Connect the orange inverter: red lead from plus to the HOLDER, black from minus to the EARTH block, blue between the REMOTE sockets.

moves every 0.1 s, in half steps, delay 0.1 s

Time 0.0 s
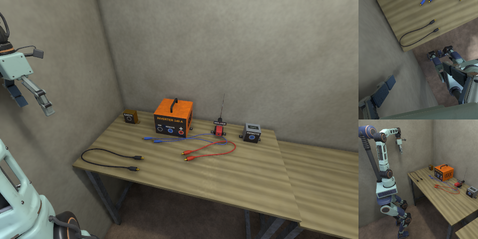C536 R379572366501600499591498459138e424509293

hold
E500494
E500477
E500453
E500425
E500398
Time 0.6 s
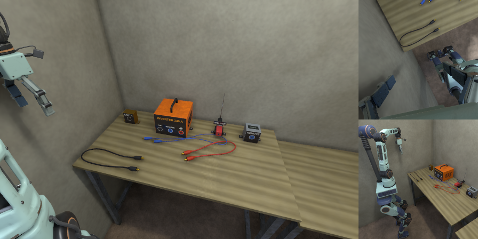C536 R379572366501600499591498459138e424509293

E500375
E461395
E406435
E360472
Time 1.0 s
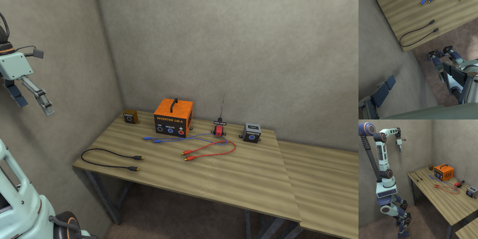C536 R379572366501600499591498459138e424509293

E339491
E335497
E369526
E422565
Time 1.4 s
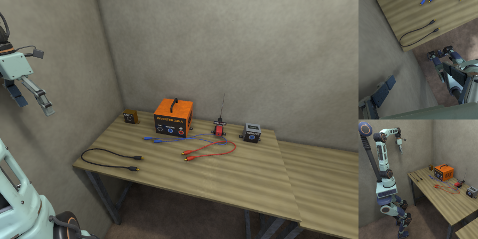C536 R379572366501600499591498459138e424509293

E466589
E489588
E496569
E499542
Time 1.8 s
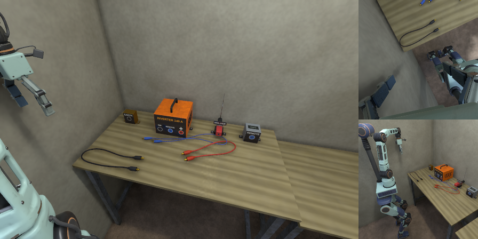C536 R379572366501600499591498459138e424509293

hold
hold
hold
hold
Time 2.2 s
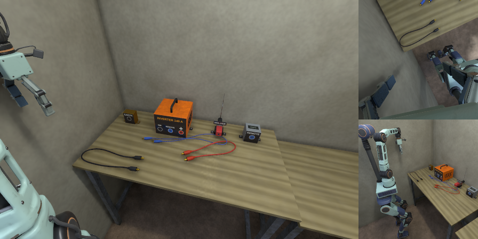C536 R379572366501600499591498459138e424509293

hold
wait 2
B505496500
B514489500
B525482501
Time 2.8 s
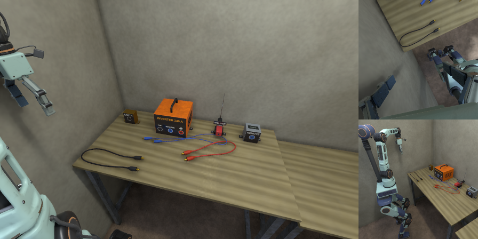C536 R380572367502600499591498459138e425509294

B533475501
B538471501
B541469501
B540470501
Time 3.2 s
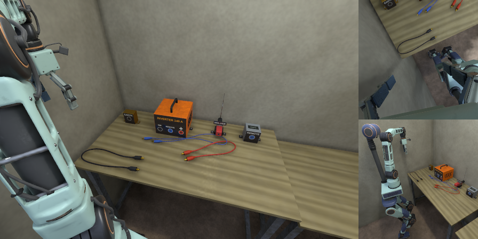C536 R399572378502600499591498460138e444509305

B537473501
B530477500
B521484500
B511492500
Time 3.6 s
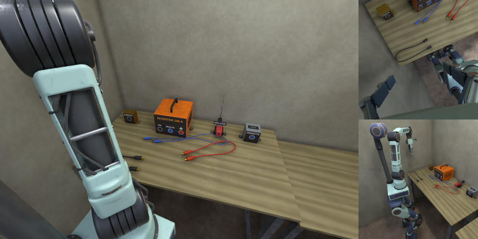C536 R412572387501600499591498460138e456509313

hold
hold
hold
hold
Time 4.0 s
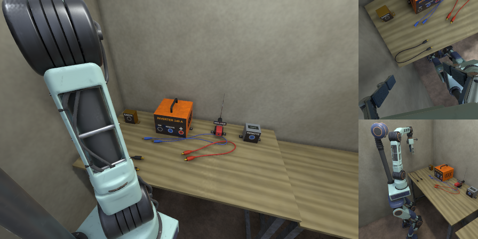C536 R413572387501600499592498460138e459509315

hold
hold
R512510507500490500460
R527524515502480499460
R548544525504466499460
